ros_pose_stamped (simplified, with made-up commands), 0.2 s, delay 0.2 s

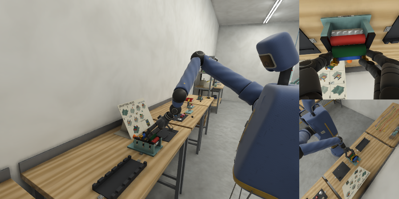R 702 77 979, 58 13 -81, -6 99 11, 83, tips 0 -57 176, 15 57 178, -15 41 177. Base. Camera 124 909 1455, 58 -79 -21, -80 -60 5
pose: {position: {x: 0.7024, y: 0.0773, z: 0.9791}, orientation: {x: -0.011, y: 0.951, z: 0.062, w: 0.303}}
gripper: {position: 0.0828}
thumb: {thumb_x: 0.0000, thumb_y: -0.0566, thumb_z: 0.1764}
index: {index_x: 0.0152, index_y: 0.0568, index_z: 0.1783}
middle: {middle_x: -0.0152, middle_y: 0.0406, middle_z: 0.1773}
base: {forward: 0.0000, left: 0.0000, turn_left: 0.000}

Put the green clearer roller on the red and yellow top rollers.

pose: {position: {x: 0.7029, y: 0.0769, z: 0.9834}, orientation: {x: -0.010, y: 0.951, z: 0.063, w: 0.303}}
gripper: {position: 0.0989}
thumb: {thumb_x: 0.0000, thumb_y: -0.0663, thumb_z: 0.1764}
index: {index_x: 0.0152, index_y: 0.0661, index_z: 0.1783}
middle: {middle_x: -0.0152, middle_y: 0.0548, middle_z: 0.1773}
base: {forward: 0.0001, left: 0.0000, turn_left: 0.000}
